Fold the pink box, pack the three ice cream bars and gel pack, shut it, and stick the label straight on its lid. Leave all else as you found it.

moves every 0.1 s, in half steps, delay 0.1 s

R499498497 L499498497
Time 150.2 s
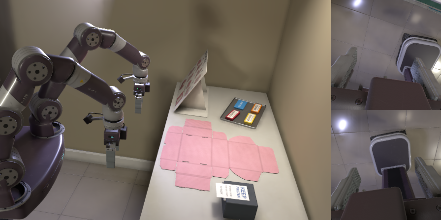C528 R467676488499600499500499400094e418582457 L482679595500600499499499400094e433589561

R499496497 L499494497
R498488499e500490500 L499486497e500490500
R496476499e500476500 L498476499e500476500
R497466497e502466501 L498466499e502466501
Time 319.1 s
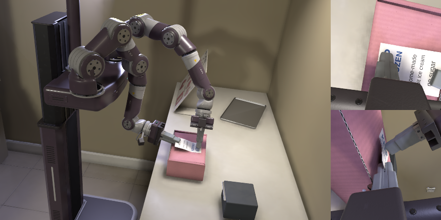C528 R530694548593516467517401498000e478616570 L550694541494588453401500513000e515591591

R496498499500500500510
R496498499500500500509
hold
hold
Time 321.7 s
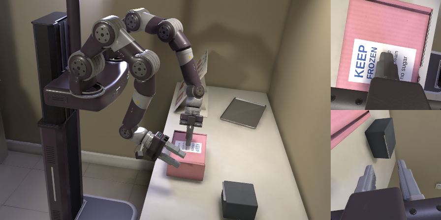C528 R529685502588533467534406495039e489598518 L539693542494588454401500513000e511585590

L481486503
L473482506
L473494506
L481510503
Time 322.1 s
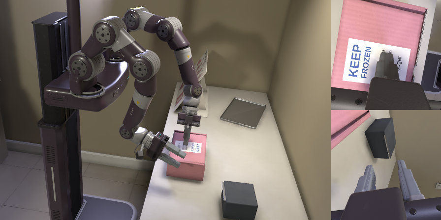C528 R530685502588533467534406495039e489598518 L536692543494588454401500513000e509583590

L492516501
L491506503
L485484504
L479480505
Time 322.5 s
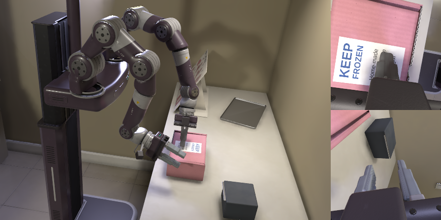C528 R530685502588533467534406495039e489598518 L533695543494588454401500513000e508584590

L477496504
L481510503
L491516503
L498514502
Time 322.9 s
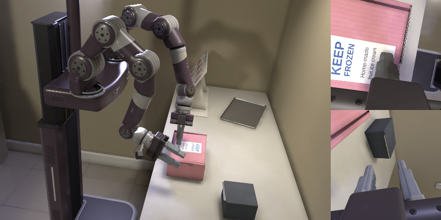C528 R529685502588533467534406495039e489598518 L528694544494588454401500513000e506583590

hold
hold
hold
L497478504
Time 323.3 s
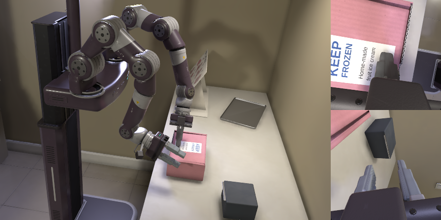C528 R529685502588533467534406495039e489598518 L529695544494588454401500513000e506583590

L499452508500500500510
L502444527498500498508
L504452549499500494504
L509462570499500492500
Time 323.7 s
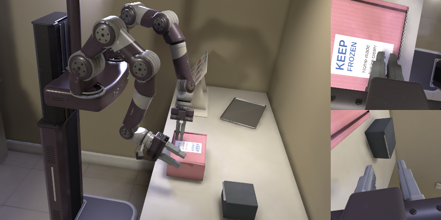C528 R530685502588533467534406495039e489598518 L529687546495588453401501513006e505576592

L512466585499500492508
L513468591499500492500
L511468591499500492509
L510470589500500490500
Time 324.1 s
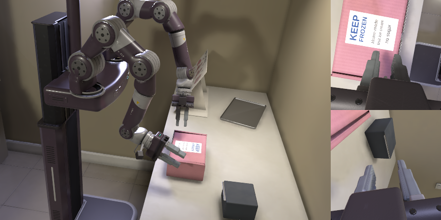C528 R530685502588533467534406495039e489598518 L532679566501588452401509513032e503566608

L512470589500500490508
L512468589500500490500
L509472583499500492500
L505482554
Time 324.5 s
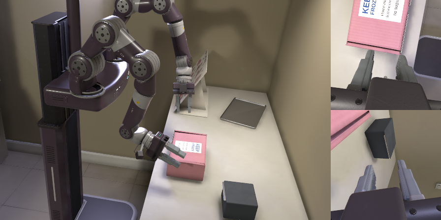C528 R530685502588533467534406495039e489598518 L535673582507587451402515513040e501561618

hold
hold
hold
hold
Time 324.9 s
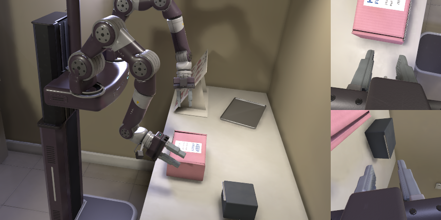C528 R530685503588533467534406495039e489598518 L536671589509587451402517513040e500559622

hold
hold
hold
hold
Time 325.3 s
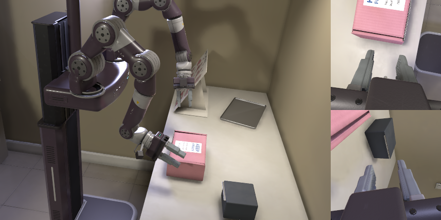C528 R530685503588533467534406495039e489598518 L536671589509587451402517513040e500559622

hold
hold
hold
hold
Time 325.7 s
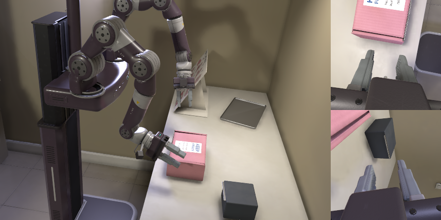C528 R530685503588533467534406495039e489598518 L536671589509587451402517513040e500559622

hold
hold
hold
hold
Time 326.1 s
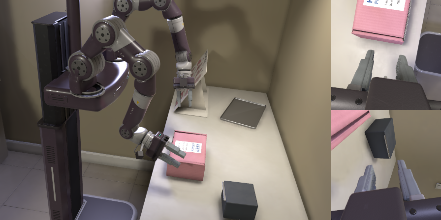C528 R530685503588533467534406495039e489598518 L536671589509587451402517513040e500559622

done
